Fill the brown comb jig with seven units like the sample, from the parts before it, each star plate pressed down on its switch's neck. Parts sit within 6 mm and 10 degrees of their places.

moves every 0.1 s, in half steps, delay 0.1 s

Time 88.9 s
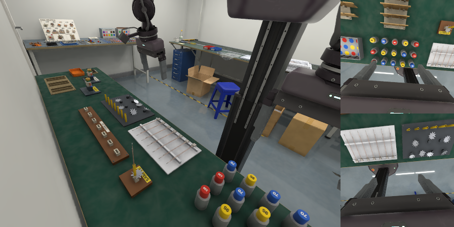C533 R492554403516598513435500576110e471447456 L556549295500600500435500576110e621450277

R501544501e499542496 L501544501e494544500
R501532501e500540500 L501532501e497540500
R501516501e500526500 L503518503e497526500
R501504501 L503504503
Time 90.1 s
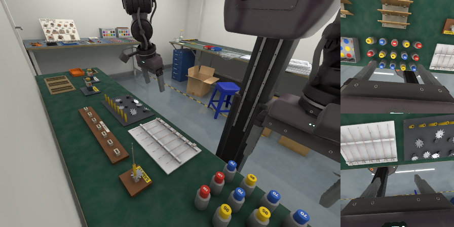C533 R492567402520596518435500576083e470459453 L556558295500600500435500576110e622461277

R510578493521500476460e490564411
R510580493521500473462
R510578493521500473500
R511572494520500477500
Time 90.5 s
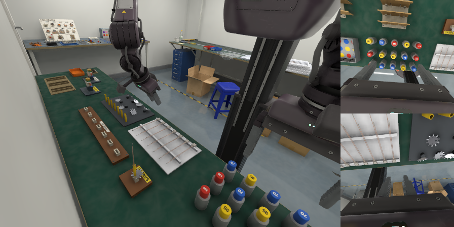C533 R494583401536588531435500576033e469471434 L555558295500600500435500576110e622461277

R508552494514500483500
R506532497510502490500
R503516500
R501504501500500500500
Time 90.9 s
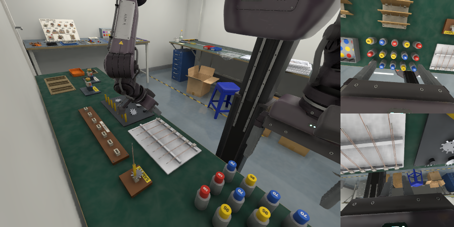C533 R496596399549577542435500576024e473484418 L556558295500600500435500576110e622461277

hold
hold
hold
hold
R500508503
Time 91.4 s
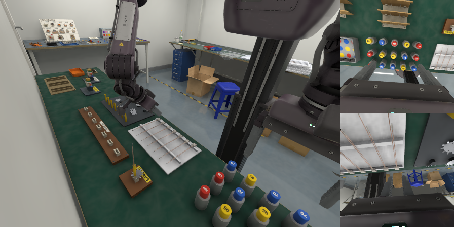C533 R496596399549577542435500576024e474484417 L556558295500600500435500576110e622461277

R500520503
R501536504501500499500
R500544503
R501536501
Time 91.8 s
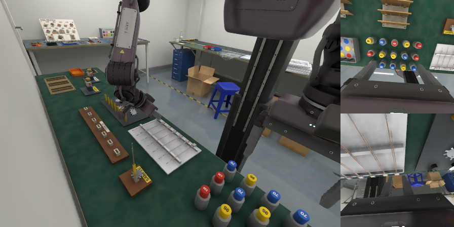C533 R495602399549576542435500576024e475488415 L556558295500600500435500576110e622461277

R501524501500498500485
R501512501
hold
hold
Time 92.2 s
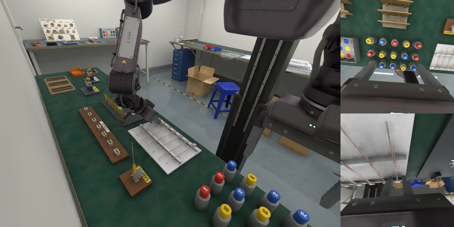C533 R495607399549576543434500576024e478493411 L556558295500600500435500576110e622461277

hold
hold
R500496503
R500482503
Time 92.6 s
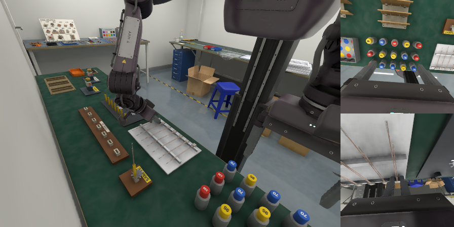C533 R495607399549576543435500576014e478493411 L556558295500600500435500576110e622461277

R496468504497500503504
R469460509487500513500
R439458513479502524500
R419462516473502530500e471454603
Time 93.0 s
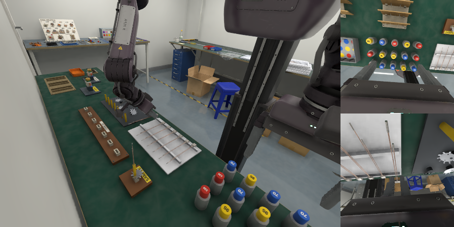C533 R490600400543582538435500576014e474486418 L556558295500600500435500576110e622461277

R410468518469500534500e482462612
R404472520468500538500
R405476516468500538500e505470606
R405480516468500538500e515486605
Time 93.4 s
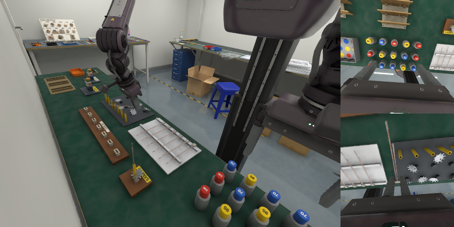C533 R469593403519597516435500576014e469475443 L555558295500600500435500576110e622461277

R403482516469500540500
R403490516466500540500
R403498516465500538500
R404506518466500540500
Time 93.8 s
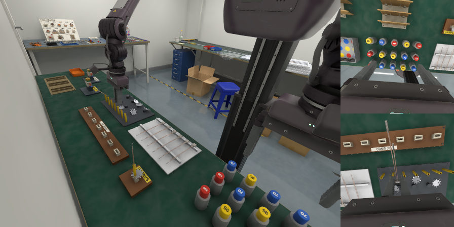C533 R447590406490599491435500576014e474473465 L555558295500600500435500576110e622462277

R401510518466500540500
R404514518466500540500
R404514518466500540500
R405514516466500540500
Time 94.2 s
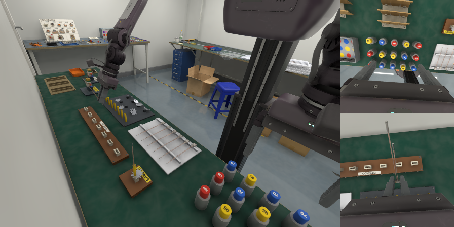C533 R425592410461586467435500576014e479475476 L555558295500600500435500576110e622462277

R412514515469500537500
R438510509478498528500
R463506503485498518500
R486502500
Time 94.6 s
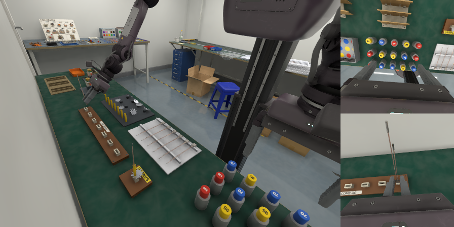C533 R408595413444568453435500576014e479483473 L555558295500600500435500576110e622462277

hold
hold
hold
hold
hold
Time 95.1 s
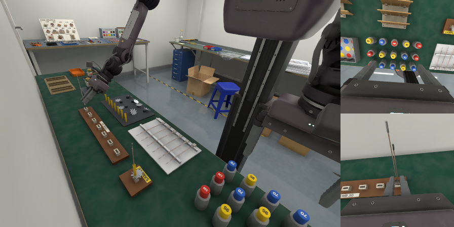C533 R406595413442565450435500576014e479485471 L555558295500600500435500576110e622462277

R501498499
R503498497499500501500
hold
hold
hold
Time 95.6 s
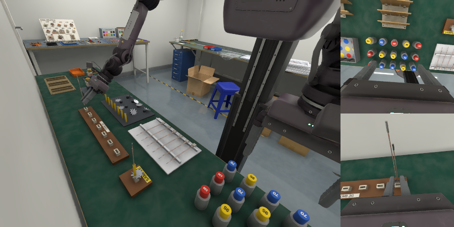C533 R406595413442564450435500576014e479485471 L555558295500600500435500576110e622462277

R503508500501500499500
R501520499504500499500
R501524499
R503522500
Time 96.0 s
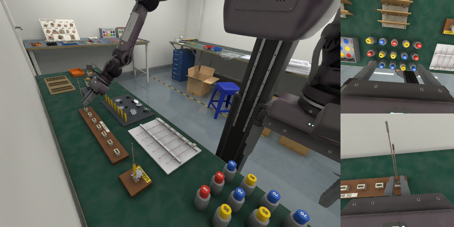C533 R406598413442565451435499576014e478487469 L555558295500600500435500576110e622462277

R503516500
R503512500500500500510
R503506500500500500509
hold
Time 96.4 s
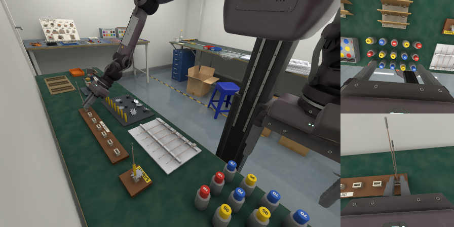C533 R406602413442565451435499576014e478490467 L555558295500600500435500576110e622462277

hold
hold
hold
hold
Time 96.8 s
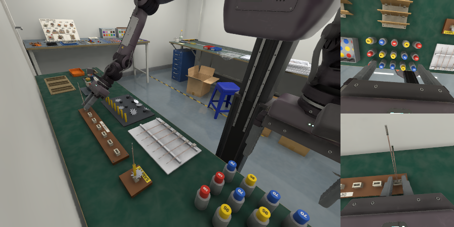C533 R406602413442565451435499576023e478490467 L555558295500600500435500576110e622462277

hold
R513490507
R527478515501500499500
R551466519507502493500e516460552
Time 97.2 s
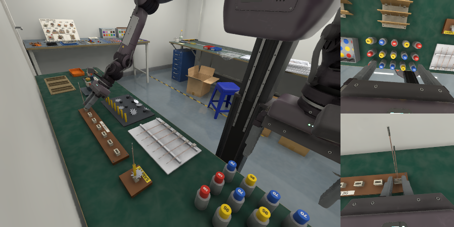C533 R408601414442566451435499576023e478490468 L555558295500600500435500576110e622462277

R574460511514500483500
R590464494524500473500
R600472475529500464500
R603478467534498460500
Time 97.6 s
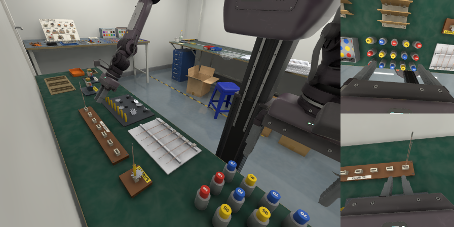C533 R425594415453580462436499577023e482479480 L556558295500600500435500576110e622461277

R603482467534498460500
R603486467534500460500
R603490470535500459500
R604496471535500459500
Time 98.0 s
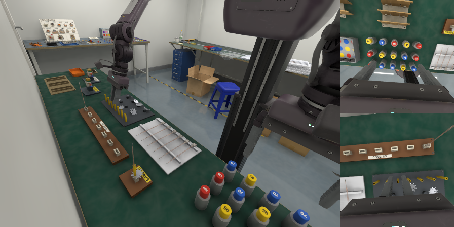C533 R447591408480597484435499576023e480476477 L555558295500600500435500576110e622461277

R604502471535500459500e457514396
R604506471535500459500
R606510470537500460500
R606514470537500460500e485530373
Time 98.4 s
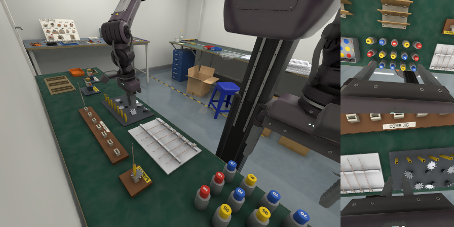C533 R470591402511599510434500575023e472478457 L555558295500600500435500576110e622461277

R603514470534500460500e498534371
R602512471532500462500e509528366
R596510474531500463500e522526370
R571506480524500473500e528522398
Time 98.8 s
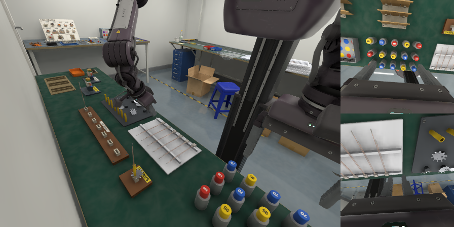C533 R493595395539586534434500575023e471485430 L555558295500600500435500576110e622461277

R547504487514500483500e524514433
R521502496506500491500e514504463
R507500501
hold
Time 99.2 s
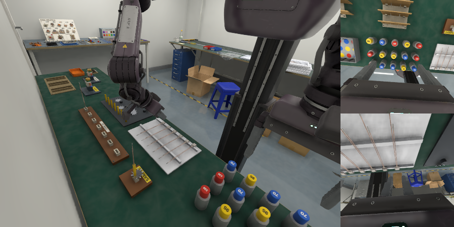C533 R501596392548577542434500575023e476488414 L556558295500600500435500576110e622461277

R500500503
hold
hold
hold
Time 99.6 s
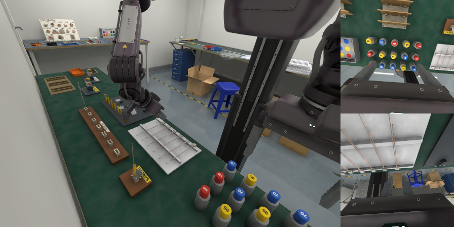C533 R501596392548577542434500575023e476488414 L556558295500600500435500576110e622461277

hold
R501508504
R500520503501500499500
R500536503
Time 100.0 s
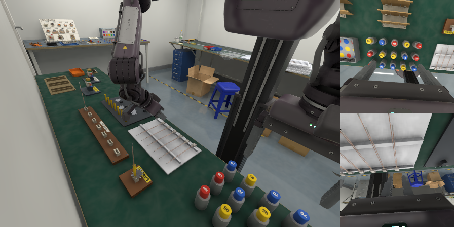C533 R501597392548577542434500575023e476489414 L556558295500600500435500576110e622461277

R501544501
R501536501500500500500
R501524501500500500486
R500512503
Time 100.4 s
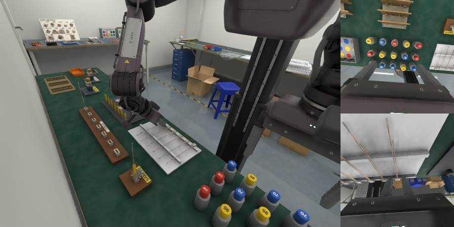C533 R501605392549576543434500575023e480495410 L556558295500600500435500576110e622461277

hold
hold
hold
hold
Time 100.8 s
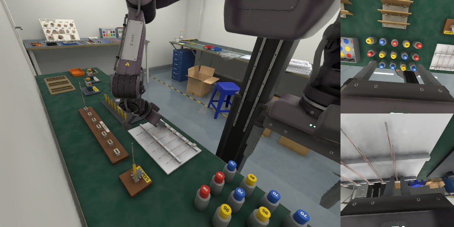C533 R501607392549576543434500575014e481496409 L556558295500600500435500576110e622461277

R503496503500500500495
R501482504
R493466504497500503500
R460456509487500516500
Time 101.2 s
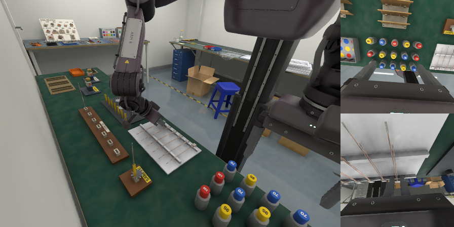C533 R501604392548576543434500575014e480495410 L556558295500600500435500576110e622461277

R428456513476500530500
R408462516466500537500
R401466515463500540500
R398470515463502543500
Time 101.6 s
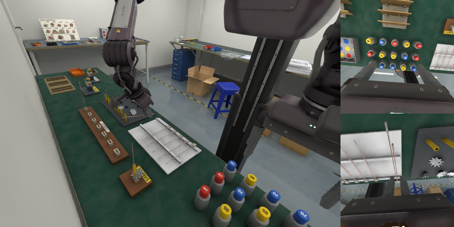C533 R484595394529592526434500575014e471482428 L556558295500600500435500576110e622461277

R398474512463502543500
R397482513463500543500e513484609
R394490513462500544500
R395500515462500544500
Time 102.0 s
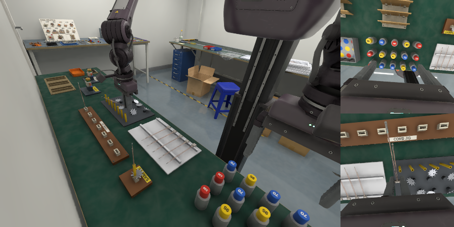C533 R463590396501600501434500575014e471474453 L556558295500600500435500576110e622461277

R395506515462500544500
R395512515462500544500
R394516513462500544500
R395518515462502544500
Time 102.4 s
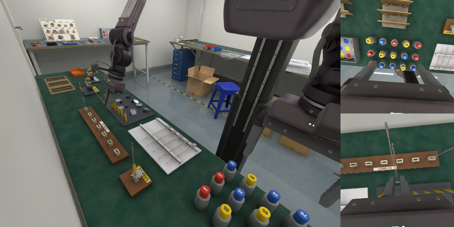C533 R436592400465589470435500576014e477475471 L555558295500600500435500576110e622461277

R404516515463500543500
R428510510473498533500
R456508505482498521500
R483504500
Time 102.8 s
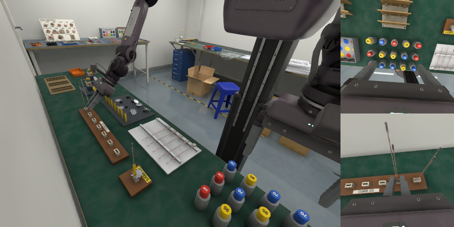C533 R417595403443567452435500576014e478482471 L555558295500600500435500576110e622461277

R499500499497500503500
hold
hold
R503500500
